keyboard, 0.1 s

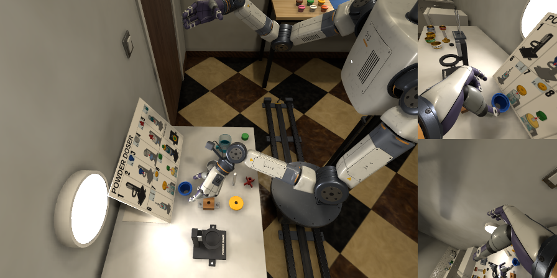R -29 392 779, -5 -10 -99, -100 0 5, 96, tips 15 -12 123, 21 106 124, 4 106 125, -13 107 122, -28 104 102. L -75 834 368, -67 74 13, 18 -1 98, 54, tips 15 0 124, 15 -93 125, 6 -43 75, -10 -40 66, -22 -39 60. Camera 1734, -2 81 58, 100 2 0

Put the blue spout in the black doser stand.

L> a1 f6 w3 x1
